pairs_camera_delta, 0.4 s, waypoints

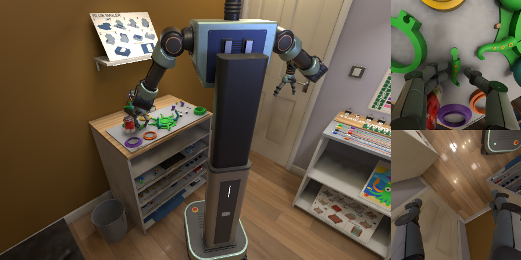R 658 -270 1450, -1 84 54, -99 8 -15, 126, tips 0 -75 146, 12 74 147, -12 74 147. L -381 -34 1397, -1 84 54, 99 7 -9, 29, tips 0 24 146, 12 -23 147, -12 -23 147. Base. Camera 1625, 1 -84 -54

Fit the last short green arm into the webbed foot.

R: position x=+0 y=+0 z=+0 rotation rx=+0.1 ry=+0.0 rz=+0.0 | L: position x=-1 y=+6 z=+4 rotation rx=+0.1 ry=+0.0 rz=+0.2 grip=+1 thumb thumb_x=+0 thumb_y=+1 thumb_z=+0 index index_x=+0 index_y=+0 index_z=+0 middle middle_x=+0 middle_y=+0 middle_z=+0 | base forward=+0 left=+0 turn_left=+0.0
